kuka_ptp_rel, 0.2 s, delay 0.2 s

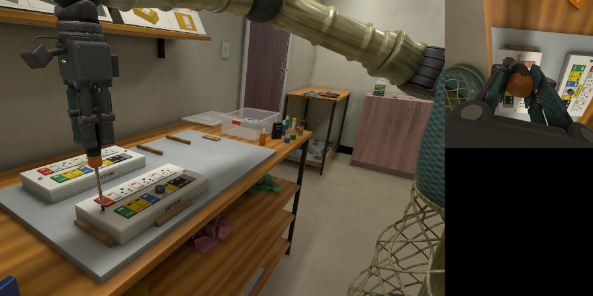R joints 111 19 63 64 117 83 8, 937 -90 996, -1 0 -100, 51 -86 0, 28. Torso joints 564. Base. Camera 841 389 1138, -26 -91 -34, -97 25 5

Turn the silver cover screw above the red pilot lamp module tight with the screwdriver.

PTP_REL {A1 1.31, A2 -0.46, A3 -2.59, A4 0.52, A5 2.12, A6 -1.78, A7 22.17}
GRIP(19.7)
